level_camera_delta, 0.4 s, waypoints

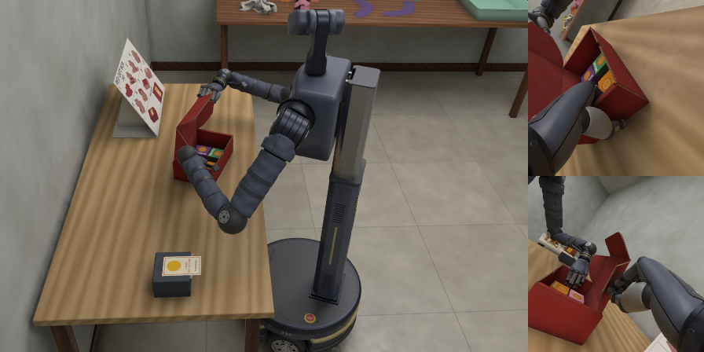R -183 1133 1845, -26 61 -75, -18 -79 -58, 0, tips 12 43 123, 21 50 125, 4 54 125, -13 51 122, -27 53 110. L -202 1271 1553, -14 99 7, -30 2 -95, 3, tips 17 -35 125, 17 -53 125, 5 -54 124, -13 -53 121, -27 -52 109. Base. Camera 2069, 3 62 78, 100 -4 0

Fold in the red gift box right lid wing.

R507504493497500500500t503502500i500499500m500498499l500500500 L496513499499499499497t502467485i503516493m500505498r500503499l500503499 B500500500
